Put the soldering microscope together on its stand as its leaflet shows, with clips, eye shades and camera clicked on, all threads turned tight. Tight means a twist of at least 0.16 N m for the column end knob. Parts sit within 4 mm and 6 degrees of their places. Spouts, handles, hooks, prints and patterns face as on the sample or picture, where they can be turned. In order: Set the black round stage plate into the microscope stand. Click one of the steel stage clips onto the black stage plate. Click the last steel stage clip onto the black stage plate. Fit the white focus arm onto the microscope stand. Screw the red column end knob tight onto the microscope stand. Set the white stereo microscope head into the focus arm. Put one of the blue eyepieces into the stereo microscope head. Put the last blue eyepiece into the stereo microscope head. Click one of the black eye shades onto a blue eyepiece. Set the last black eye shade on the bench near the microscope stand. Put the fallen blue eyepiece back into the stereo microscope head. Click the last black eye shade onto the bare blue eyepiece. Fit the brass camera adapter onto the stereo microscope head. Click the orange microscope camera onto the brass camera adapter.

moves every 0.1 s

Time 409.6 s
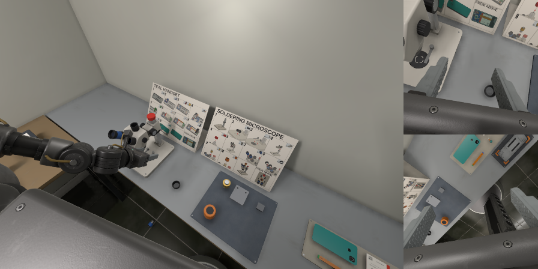C548 R626569277500600500534500406110e640498217 L444652360531571563590500456064e365568314 E520548

B494500498
B484500493
B472500487
B461501481
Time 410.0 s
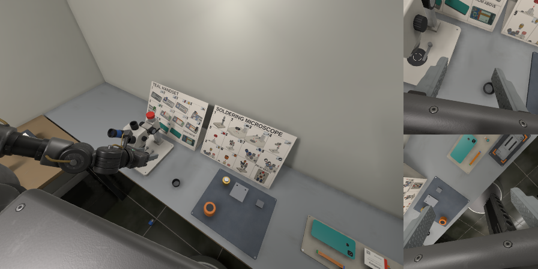C548 R626570277500600499534499406110e639498215 L444653359531571563590499456064e364568311 E520548

B450501476
L500498496 B441502473
R500499496 B435502471
B432502468
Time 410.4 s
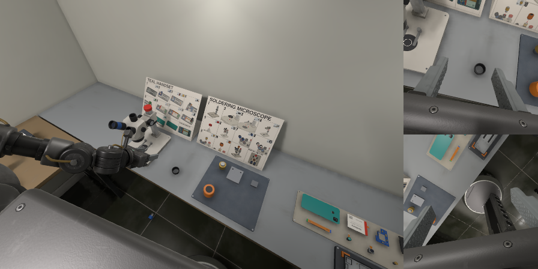C548 R626569277500600499534499406110e638498212 L444652359531571563590500456064e365568312 E520548

B430502469
B431502469
B433502469
B438502471
